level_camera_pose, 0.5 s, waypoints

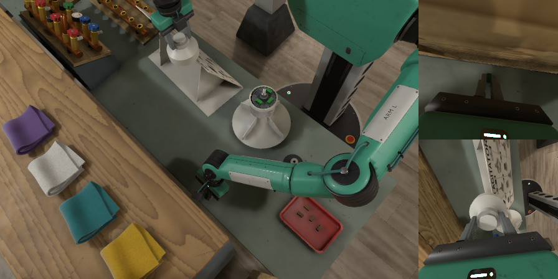R -169 713 634, 1 100 0, 78 -1 63, 51. L -122 1056 233, -25 94 -23, -68 0 73, 11. Camera 1076, -10 92 39, 99 11 0
R458678409501600500578499563051 L470764308475594477432500573011

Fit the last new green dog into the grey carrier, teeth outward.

R458678409501600500578499563041 L474762316475594477431500573000
